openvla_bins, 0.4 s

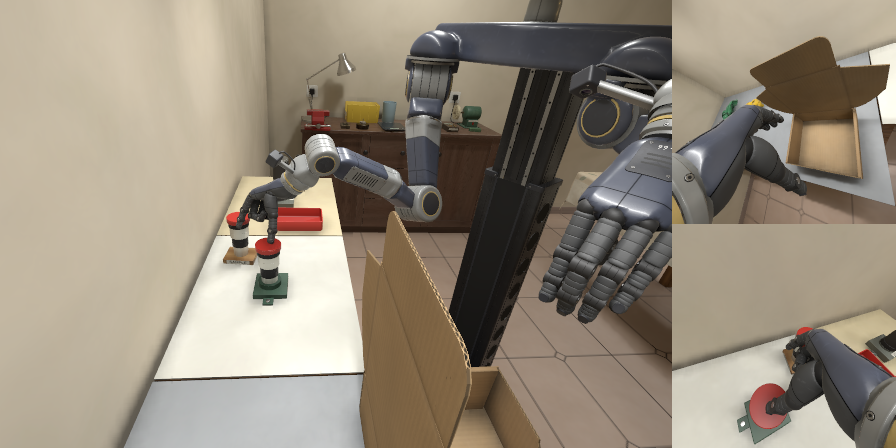R -188 15 803, -30 95 11, -78 -31 55, 62, tips 11 -5 124, 15 102 125, 6 43 74, -10 40 66, -21 39 59. L 249 50 354, -5 88 48, 79 -26 55, 96, tips 15 12 123, 21 -106 124, 4 -106 125, -13 -107 122, -28 -104 102. Base. Camera 1342, 5 -88 -47

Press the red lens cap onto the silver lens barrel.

155 90 124 128 128 128 192 134 128 129 128 128 128 128 128 128 128 128 128 128 128 128 129 128 128 128 128 128 255 128 128 128 128 128 128 128 128 128 128 128 128 128 128 128 128 128 128
